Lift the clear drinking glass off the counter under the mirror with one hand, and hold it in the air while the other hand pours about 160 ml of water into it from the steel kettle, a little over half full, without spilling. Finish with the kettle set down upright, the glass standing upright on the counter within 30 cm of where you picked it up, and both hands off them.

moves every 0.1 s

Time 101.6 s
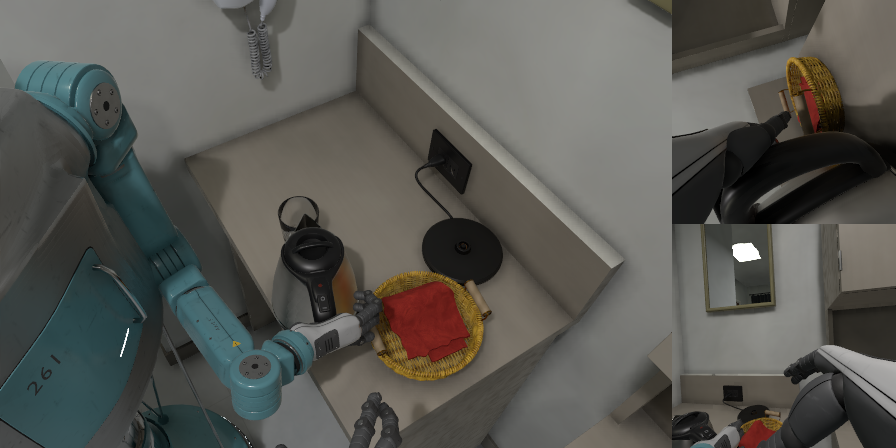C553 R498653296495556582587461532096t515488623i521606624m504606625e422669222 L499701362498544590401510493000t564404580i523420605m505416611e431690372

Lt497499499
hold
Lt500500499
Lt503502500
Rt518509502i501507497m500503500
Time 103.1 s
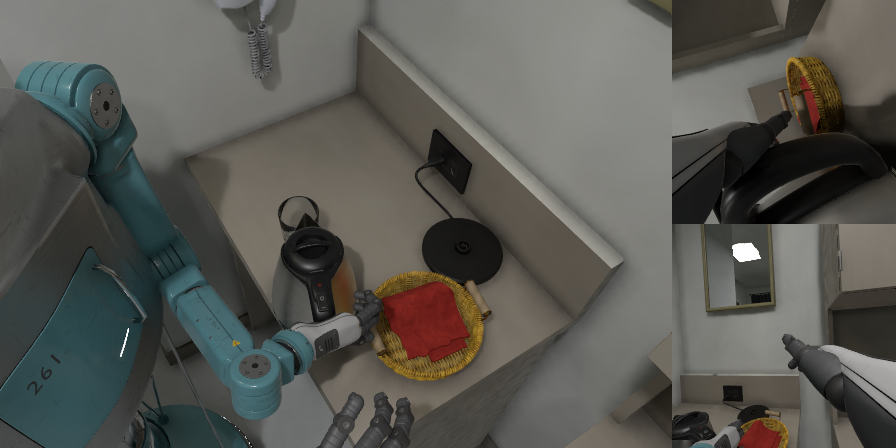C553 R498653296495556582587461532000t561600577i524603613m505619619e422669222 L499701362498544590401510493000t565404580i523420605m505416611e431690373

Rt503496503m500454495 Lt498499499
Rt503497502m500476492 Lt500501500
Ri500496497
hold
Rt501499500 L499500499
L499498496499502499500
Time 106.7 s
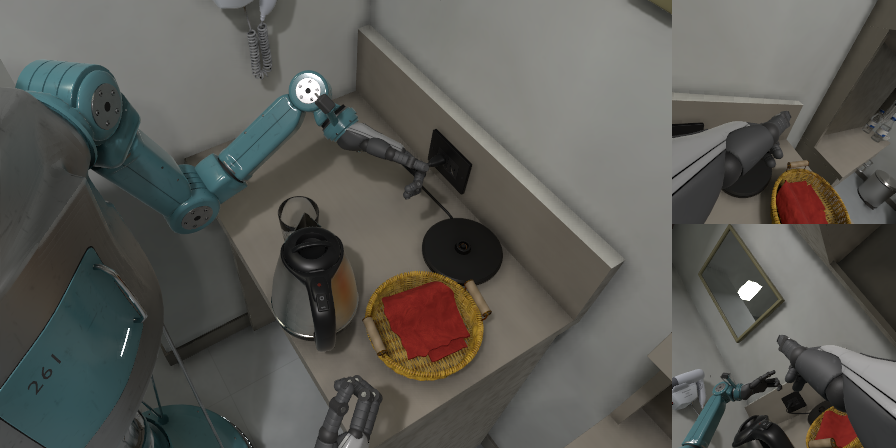C553 R493675316462505593588469537000t564596580i523580604m505584611e421683248 L518680398514548413404485476000t564405580i523420605m505416611e432687402

R504506523497500511500 L446511518498493504500e440503507
R504507523496501511500 L447510520503492501500e428495516
R504507523495501511500 L448508524507492499500e424487516
R504508521495502510500 L450507527509492497500e433484506
R504509517496502508500 L455506528510492495500e447487492
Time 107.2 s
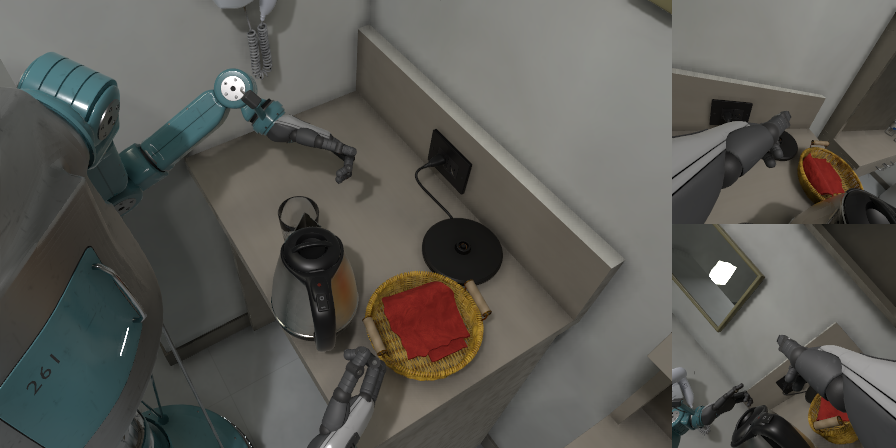C553 R495679328462504593592490538000t564596580i523580604m505584611e424682251 L490685410527553419409486461000t564405580i523420605m505416611e397684406

R502508514496502506500 L462505527510493495500e463491485
R502507512496502505500 L470504523509495495500
R502505509497501504500 L479503518506496496500
R502504506498501503500 L487503512504497498500
R501502503
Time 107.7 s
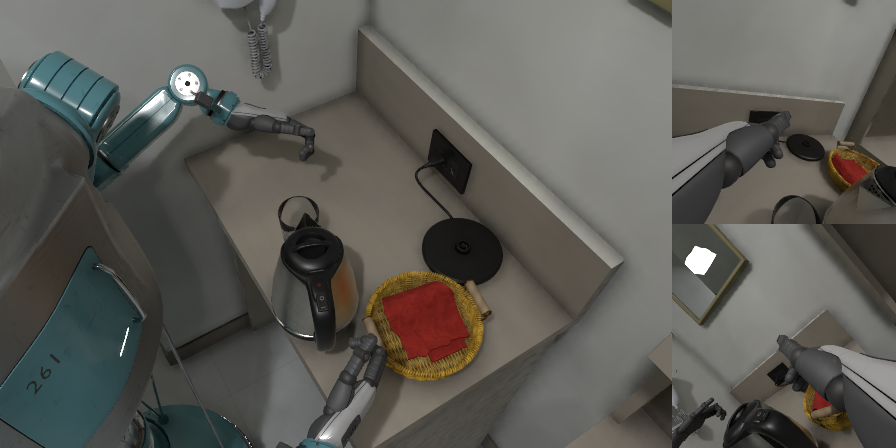C553 R497682334464505593593501536000t564596580i523580604m505584611e425681253 L477687422539560431413500451000t564405580i523420605m505416611e384680400

L499500501501500500500
L500500500
hold
R500500500
hold
hold
L501501500
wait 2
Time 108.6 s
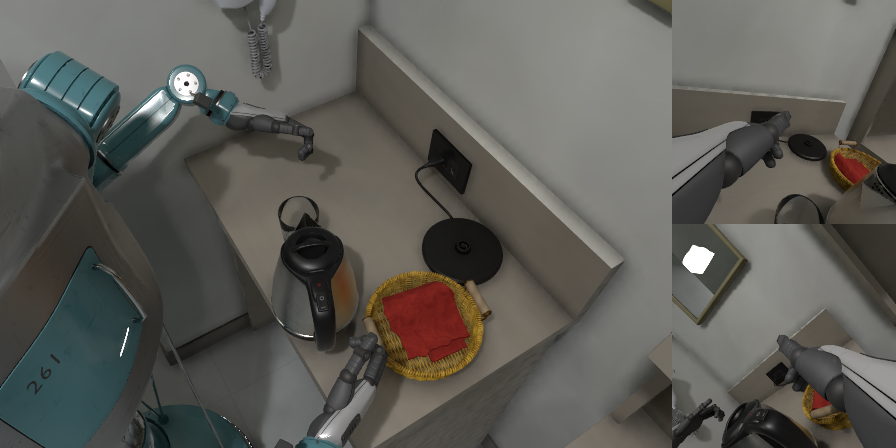C553 R497682334464505593593501536000t564596580i523580604m505584611e425682253 L476687422539561431413500451000t564405580i523420605m505416611e384680400

hold
Lt502502501i500499502
Lt512521515i499494512m500497504
Lt506553534i498484519m500491509
Lt479581543i498474514m499484511
Lt443589531i499482507m499485509
Lt449558515
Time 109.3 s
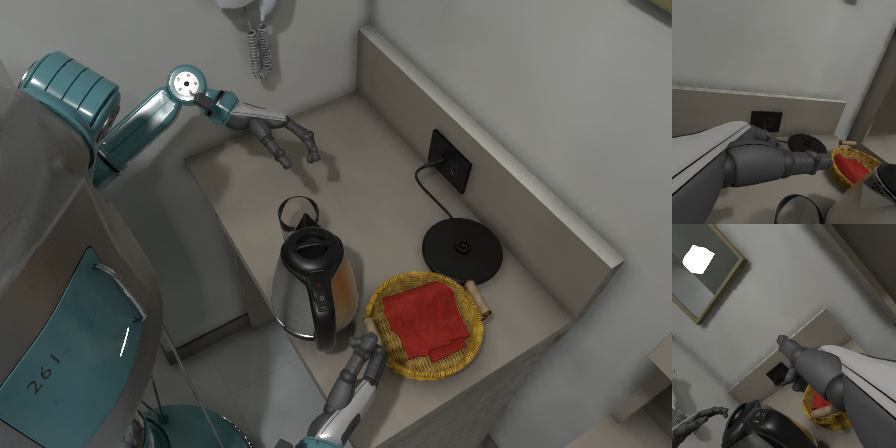C553 R497682334464505593593501536000t564596580i523580604m505584611e425682253 L476687422539561431413500451065t554478623i521394623m504401622e384680400

Lt464532500m500494502
Lt487514497m500496502
Lt492507498
R500503500 L500503500t496504499e496499503
R500510500e497513508 L500510500e488499509
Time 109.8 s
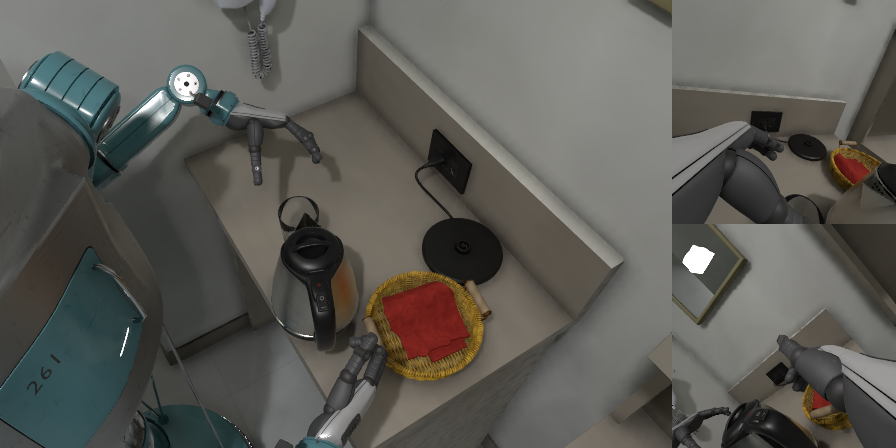C553 R497683334464505593593501536000t564596580i523580604m505584611e425682253 L476688422539561431413500451096t516512623i521394624m504394626e383680400

R500518500e495523514 L500518500e484502513
R500522501500500501500e495527514 L500522500e485505513
R500520500e497526510 L500520500e488506512
R500514500e498520508 L500513500e490502511
R500504500e498509507 Le492496508
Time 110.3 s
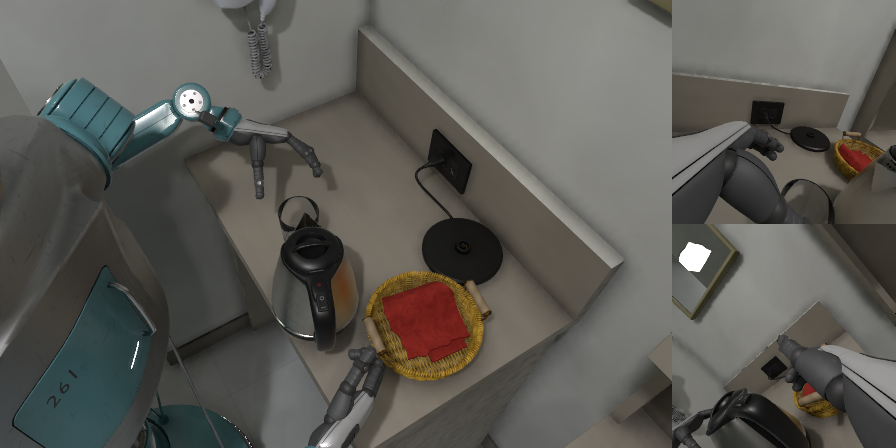C553 R497692334464505593593502536000t564596580i523580604m505584611e423694259 L476697422539561431413500451096t515512623i521394624m504394626e376682406

hold
hold
hold
hold
R499502505501500500500 L501504499
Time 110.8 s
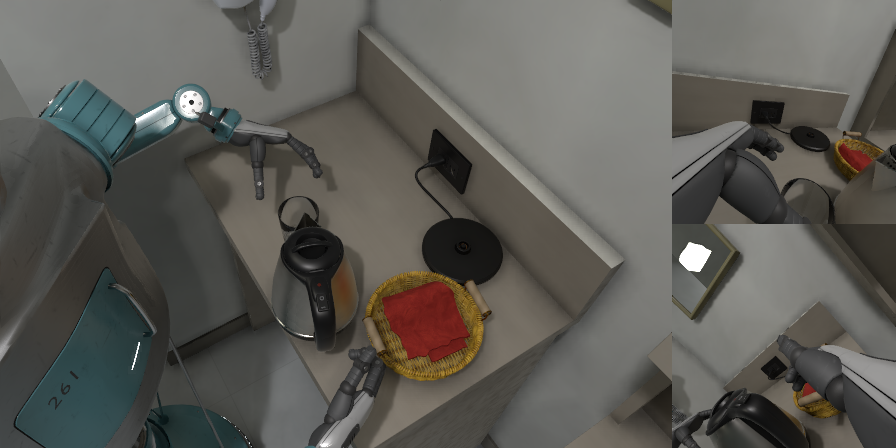C553 R497692334464505593593501536000t564596580i523580604m505584611e422694260 L476697422539561431413500451096t515512623i521394624m504394626e375681407

R499504511e501500503 L501509497
R499506519502501500500e503500504 L502516496
R499508523503501500500e504499506 L503521494
R498509526503501500500e503499509 L504523494499500500500
R498507526502502500500e503498509 L504521493e501502498
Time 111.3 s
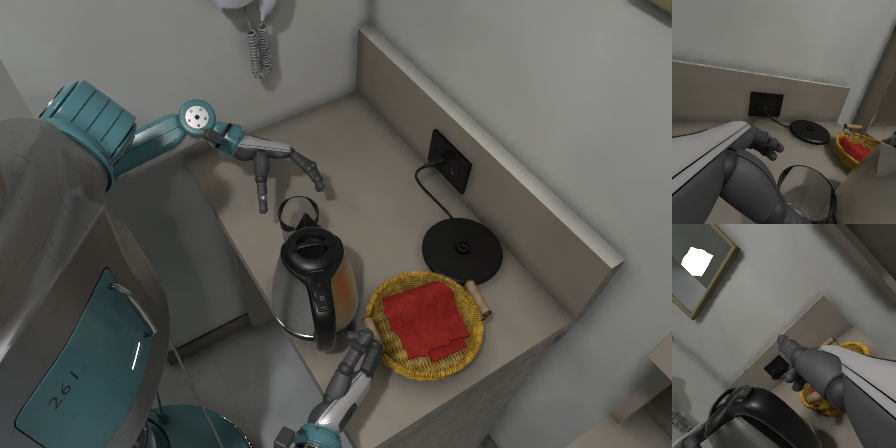C553 R496696344465501594594500535000t564596580i523580604m505584611e424694263 L478706420539560431413500451096t515512623i521394624m504394626e377684404

R496505524e502499506 L504519493e497496504
R494503521501501500500e502499503 L504517493e496494507
R493502519501501500500e501499501 L505516492e497494508
R492500517500501500500e500500499 L505514492e497494508
R490499513e498501497 L504511493e498495507
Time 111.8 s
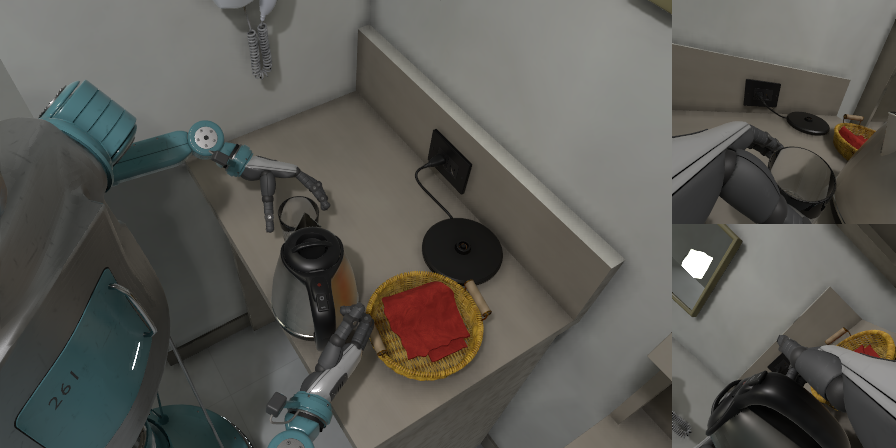C553 R493697356467500594594499533000t564596580i523580604m505584611e425694265 L480715416539560430413500451096t515512623i521394624m504394626e375681407

R488500509500501500500e496502495 L502509495e499497505
R489500507 L501505497
R491500506
R495500503
R498500501
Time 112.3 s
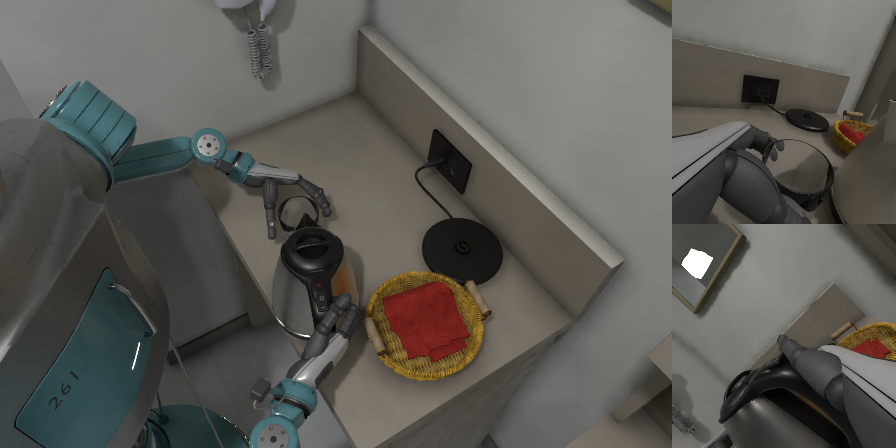C553 R488697359468500595595499532000t564596579i523580604m505584611e423695264 L481717414539560430413500451096t515512623i521394624m504394626e375680408

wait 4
Rt501499501
L499500501
hold
hold
hold
Ri499487493m500485492 Lt500495502i500511502m500505500
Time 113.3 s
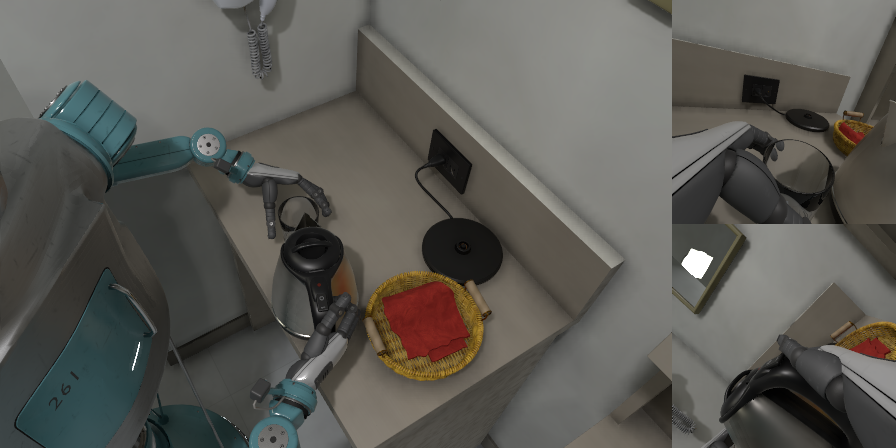C553 R488697359468499595595500532000t565596579i523580604m505584611e423695264 L481717414539560430413500451096t515512623i521394624m504394626e375680408

Lt500489502i500516502m500511500
Ri500487493m500486492 Lt500489501i500516501
Ri500490491m500488490 Lt500488501i500512500m500511500
Ri500491491m500490490 Lt500501500i500511499m500511499
Ri500492490m500491489 Lt500506499i500499500m500511500
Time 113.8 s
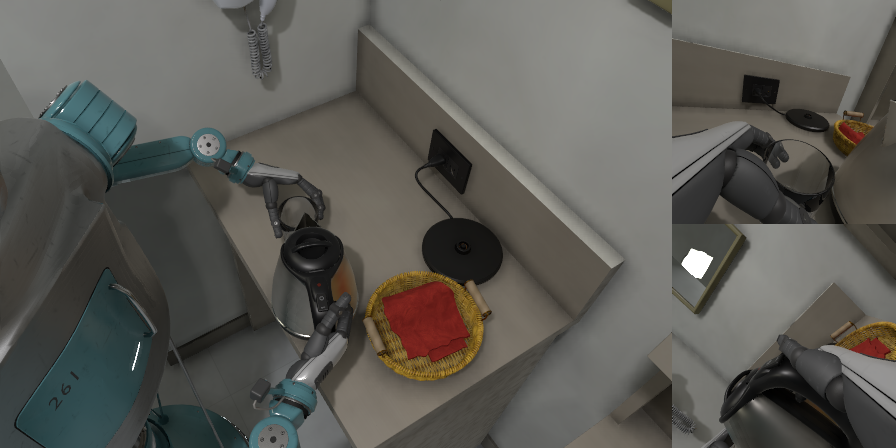C553 R488697359468499595595500532000t565596579i522562592m505563597e423695264 L481717414539560430413500451074t515499626i521412625m504409626e375680408

Ri500493490m500493489 Lm500511500
Ri500500501m500493489 Lt500491501i499508500m500502500
Ri500502503m500493488 Lt501474502i499519499m500503499
Rm500493488 Lt501464500i499525497m500505498
Ri500500499m500495490 Lt502469499i500521497m500507499
